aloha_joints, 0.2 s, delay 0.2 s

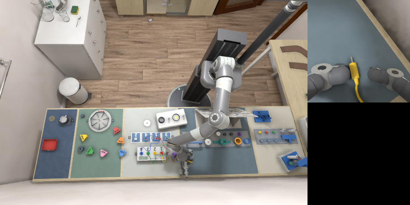R joints -3 88 -41 74 81 97 -97, 711 -50 815, 36 68 -63, 93 -34 17, 24, tips 0 -25 158, 30 125 157, 0 23 160, -30 122 159. Torso joints 899. Base. Camera 765 -396 2279, -33 -3 -94, -18 98 3
[-0.049, 1.544, -0.712, 1.300, 1.415, 1.701, -1.695, 0.16, 0.000, -0.025, 0.158, 0.030, 0.125, 0.157, 0.000, 0.023, 0.160, -0.030, 0.122, 0.159, 0.899, 0.000, 0.000, 0.000]

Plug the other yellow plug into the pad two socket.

[-0.055, 1.593, -0.713, 1.259, 1.466, 1.680, -1.679, 0.16, 0.000, -0.025, 0.158, 0.030, 0.125, 0.157, 0.000, 0.022, 0.160, -0.030, 0.126, 0.156, 0.899, 0.000, 0.000, 0.000]
